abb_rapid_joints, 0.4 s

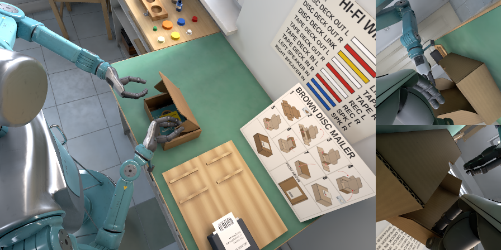R joints 15 14 -44 117 -68 -22 -19, 523 -30 929, 95 -19 24, 18 98 10, 0, tips 15 32 123, 20 44 123, 4 46 124. L joints 23 73 -43 128 19 7 -48, 477 177 902, 95 -29 -14, 30 96 0, 29, tips 15 -21 124, 20 -66 125, 4 -66 125. Torso joints 221. Base. Camera 287 -311 1660, 32 33 -89, 87 -46 14
T_ROB_R: MoveAbsJ [15.4,14.5,-44.2,117.0,-68.2,-21.9,-18.6], vmax, fine, tool0;
T_ROB_R: g_MoveTo 0.0;
T_ROB_R: Set_thumb [15.0,31.6,123.5];
T_ROB_R: Set_index [19.5,44.0,123.2];
T_ROB_R: Set_middle [4.2,45.6,124.0];
T_ROB_L: MoveAbsJ [23.2,73.1,-42.9,128.5,19.4,7.0,-48.3], vmax, fine, tool0;
T_ROB_L: g_MoveTo 29.5;
T_ROB_L: Set_thumb [15.3,-21.5,123.9];
T_ROB_L: Set_index [20.0,-65.7,125.3];
T_ROB_L: Set_middle [4.1,-66.2,125.0];
Set_torso [220.7];
Set_base [0.0,0.0,0.0];

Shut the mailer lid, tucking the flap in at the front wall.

T_ROB_R: MoveAbsJ [15.5,14.4,-44.2,116.9,-68.0,-22.0,-18.6], vmax, fine, tool0;
T_ROB_R: Set_thumb [19.9,50.6,117.4];
T_ROB_R: Set_index [19.2,34.0,118.2];
T_ROB_R: Set_middle [5.0,42.5,122.9];
T_ROB_L: MoveAbsJ [45.4,80.6,-58.2,123.2,10.5,12.3,-14.0], vmax, fine, tool0;
T_ROB_L: g_MoveTo 42.0;
T_ROB_L: Set_thumb [15.2,-16.8,124.1];
T_ROB_L: Set_index [20.6,-74.0,125.1];
T_ROB_L: Set_middle [4.1,-73.5,125.0];
Set_base [0.0,0.2,0.0];
